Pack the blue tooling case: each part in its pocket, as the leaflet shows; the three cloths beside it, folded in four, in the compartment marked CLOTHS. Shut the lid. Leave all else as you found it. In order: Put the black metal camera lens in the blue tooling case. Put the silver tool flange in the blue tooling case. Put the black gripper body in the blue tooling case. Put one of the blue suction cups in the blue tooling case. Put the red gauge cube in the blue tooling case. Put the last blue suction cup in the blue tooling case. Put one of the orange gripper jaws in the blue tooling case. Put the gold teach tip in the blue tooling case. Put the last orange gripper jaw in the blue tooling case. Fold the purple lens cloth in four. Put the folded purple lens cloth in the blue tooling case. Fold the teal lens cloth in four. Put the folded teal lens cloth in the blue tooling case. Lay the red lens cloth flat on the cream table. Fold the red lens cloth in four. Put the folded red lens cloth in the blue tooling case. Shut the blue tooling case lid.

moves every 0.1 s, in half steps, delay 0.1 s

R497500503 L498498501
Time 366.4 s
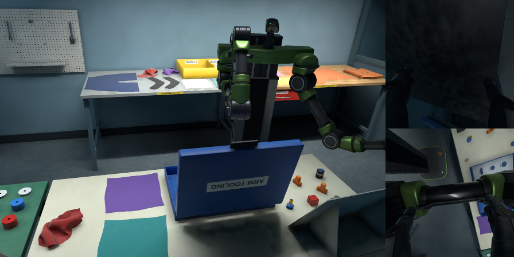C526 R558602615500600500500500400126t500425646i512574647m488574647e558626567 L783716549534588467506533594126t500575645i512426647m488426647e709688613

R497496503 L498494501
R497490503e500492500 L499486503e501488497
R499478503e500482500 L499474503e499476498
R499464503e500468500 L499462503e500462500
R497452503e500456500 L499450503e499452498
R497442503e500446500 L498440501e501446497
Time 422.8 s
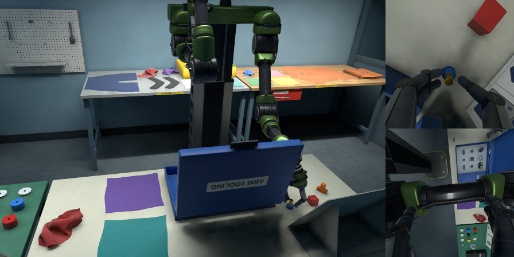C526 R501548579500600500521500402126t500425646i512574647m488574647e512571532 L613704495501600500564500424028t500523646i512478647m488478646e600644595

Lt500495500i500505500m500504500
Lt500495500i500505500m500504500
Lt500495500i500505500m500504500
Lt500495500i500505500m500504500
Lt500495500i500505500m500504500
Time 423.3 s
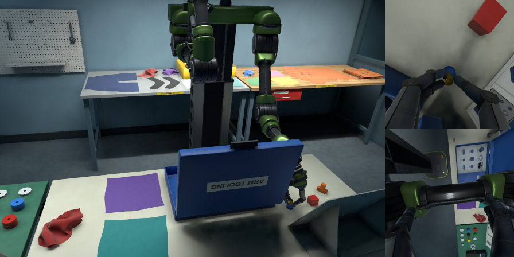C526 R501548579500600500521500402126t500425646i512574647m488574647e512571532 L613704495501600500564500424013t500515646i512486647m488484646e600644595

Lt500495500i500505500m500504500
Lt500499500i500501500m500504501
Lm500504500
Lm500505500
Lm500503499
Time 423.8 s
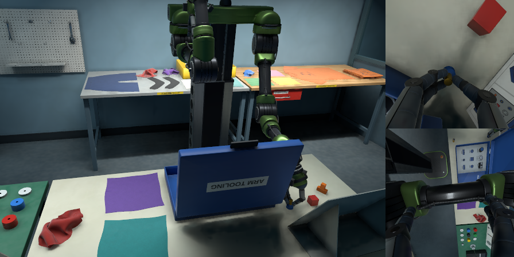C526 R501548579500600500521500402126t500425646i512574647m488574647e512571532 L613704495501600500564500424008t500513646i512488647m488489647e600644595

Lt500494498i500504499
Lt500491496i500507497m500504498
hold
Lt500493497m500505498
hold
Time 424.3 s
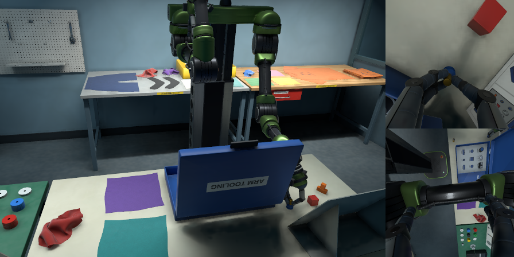C526 R501548579500600500521500402126t500425646i512574647m488574647e512571532 L613705495501600500564500424004t500511645i512489647m488490647e600644595

Lm500506498
Li500507498
hold
Lt500493498
Lt500493497
L499492503t500492497i500507497
L499482503
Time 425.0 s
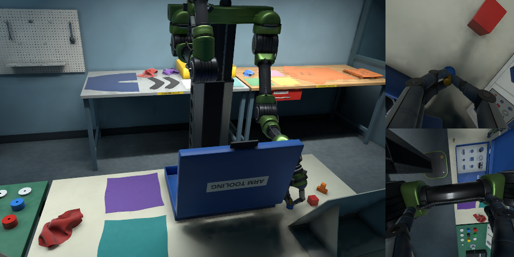C526 R501548579500600500521500402126t500425646i512574647m488574647e512571532 L613704495501600500564500424004t500511645i512489647m488490647e600644595

L499464503m500506497
L501444502
L496428506i500508497
L490418511501498502500t500491497
L471424528
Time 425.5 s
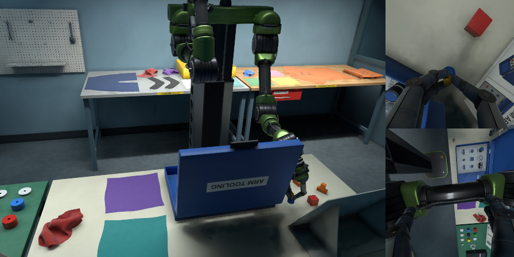C526 R501548579500600500521500402126t500425646i512574647m488574647e512571532 L613695495500600500565499424003t500511645i512489647m488491646e600644596

L448442550m500506498
L428466569502500504500t500491496
L414484582
L410492588504500505500
L407496590504500505500
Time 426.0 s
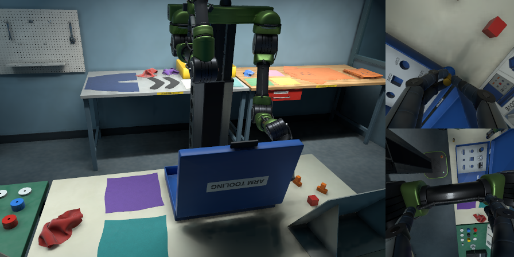C526 R501548579500600500521500402126t500425646i512574647m488574647e512571532 L600685507499600500565501424003t500510645i512489647m488490646e596648604

L407498590504500505500
L408500587504500505500
L417510579
L431528566503500503500
L451544548
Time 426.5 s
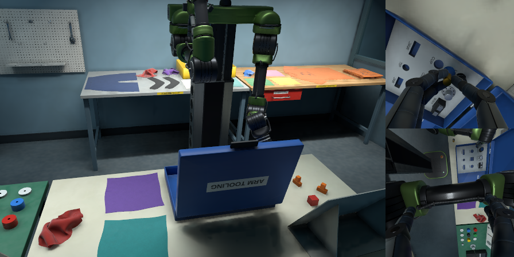C526 R501548579500600500521500402126t500425646i512574647m488574647e512571532 L581686525496600502565504424003t500510645i512489647m488490646e592654617

L474554529
L489554514501500502500
L496546506
L499532503
hold
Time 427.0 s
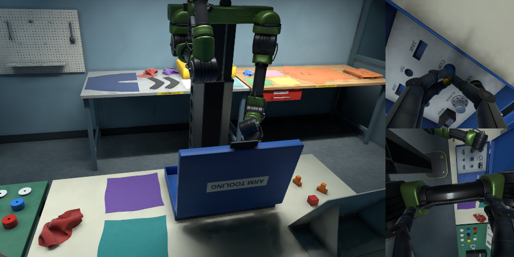C526 R501548579500600500521500402126t500425646i512574647m488574647e512572532 L576697530495600503565506424003t500510645i512489647m488490646e592655623

hold
hold
hold
L500502500506500499500t500492497i500509496m500507497
L500502500511500500500
L502504499
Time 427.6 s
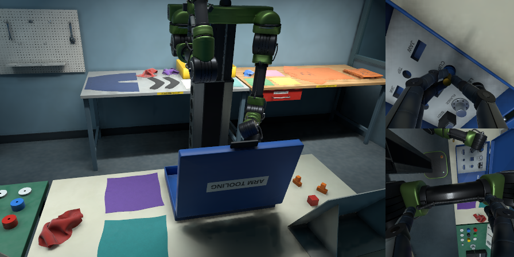C526 R501548579500600500521500402126t500425646i512574647m488574647e512571532 L576698530495600504565506424003t500510645i512489647m488490646e592655623

L500506500
L501508502502500499500
L501510502
L501512502
L501516502
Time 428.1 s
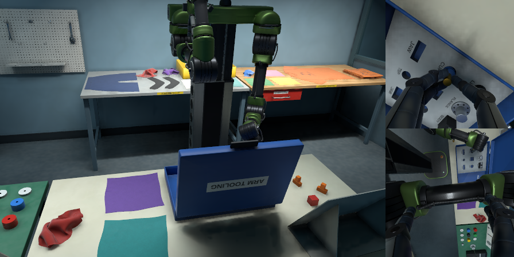C526 R501548579500600500521500402126t500425646i512574647m488574647e512571532 L576700530496600508565509425003t500510645i512489647m488491646e591655621

L502516504
L501518506
L501516506
Lt500490496i500506498m500504498
hold
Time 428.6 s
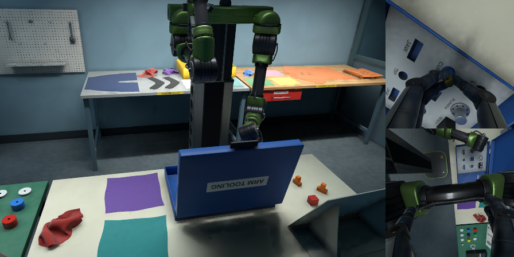C526 R501548579500600500521500402126t500425646i512574647m488574647e512572532 L576701529496600508565509424003t500512646i512491645m488493645e591655620

L500504504i500507498m500506498
hold
hold
Lt500495498i500504498m500503499
Lt500499500i500500499m500500499
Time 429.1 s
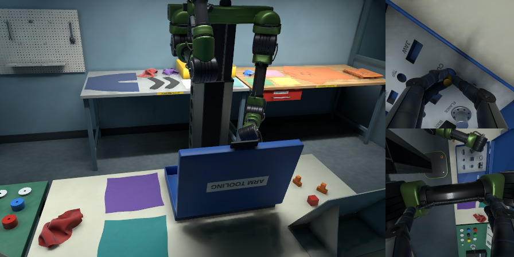C526 R501548579500600500521500402126t500425646i512574647m488574647e512571532 L576703530496600508565509425003t500511645i512490646m488492646e591655621

Lt500502500i500498500m500498500
Lt500503500i500497500m500497500
Lt500504500i500496500m500496500
Lt500508500i500492500m500491500
Lt500510500i500490500m500489501
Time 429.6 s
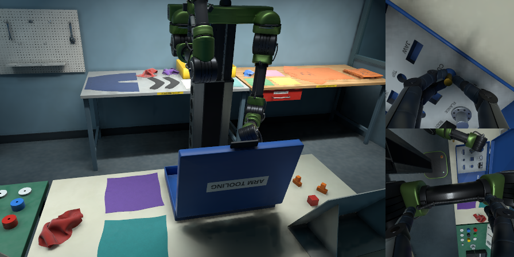C526 R501548579500600500521500402126t500425646i512574647m488574647e512571532 L576703530496600508565509425010t500514646i512487646m488488646e591655621

Lt500507500i500493500
Li500496500
hold
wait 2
L501488502t500508500i500492500m500492500
L501476502t500512500i500489500m500488500
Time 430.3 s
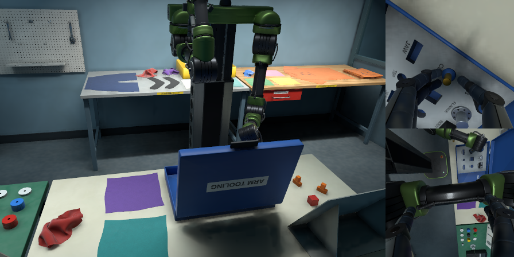C526 R501548579500600500521500402126t500425646i512574647m488574647e512571532 L576703530496600508565509425029t500523646i512478646m488478647e591655621

L501454502i500490500m500490500
L503438501500498500500
L514426496499494498500
L529426491499486498500
L553442481499474498500
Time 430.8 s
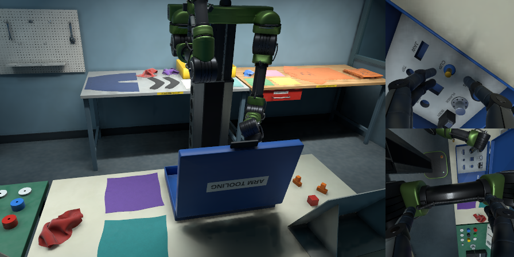C526 R501548579500600500521500402126t500425646i512574647m488574647e512571532 L577694529496600508566509425051t500535646i512467647m488467647e591654620

L572464474499466498500
L585484469498460496500
L588494467498458495500
L588498467498456495500
L588498467496456495500
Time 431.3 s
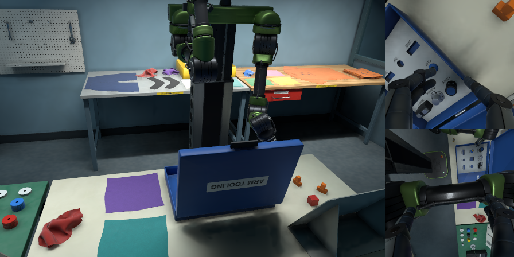C526 R501548579500600500521500402126t500425646i512574647m488574647e512571532 L591686524496600506582507443052t500535646i512466647m488466647e593652613

L588498467496456495500
L590498466496456495500
L590500466498458495500
L590500466498458495500
L590502466498458495500
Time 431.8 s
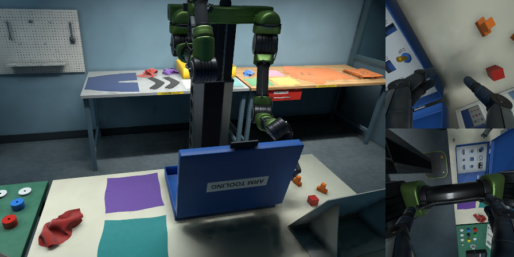C526 R501548579500600500521500402126t500425646i512574647m488574647e512571532 L610686516497600503596503472052t500535646i512466647m488466647e597649604

L590504466497456497500
L592510466497456497500
L590518466497458497500
L585524469498462496500
L575526473499468498500
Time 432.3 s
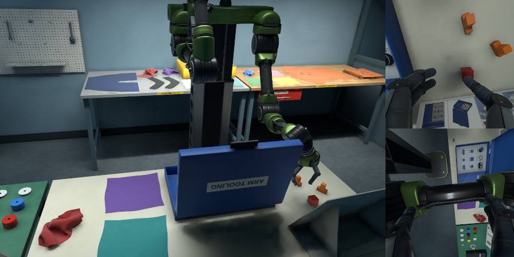C526 R501548579500600500521500402126t500425646i512574647m488574647e512571532 L629688508499600500600501503052t500535646i512466647m488466647e604642593

L558522478499474498500
L540518487499482498500
L522510495
L509504500
hold
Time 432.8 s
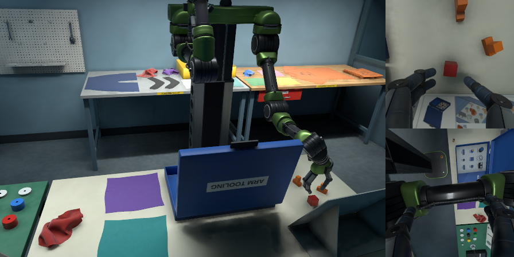C526 R502548579500600500521500402126t500425646i512574647m488574647e512571532 L641693504500600500598500521052t500535646i512466647m488466647e609636585

hold
hold
L498506501
L498516501498502501500
L498532501498504501500
L499542503500504500500
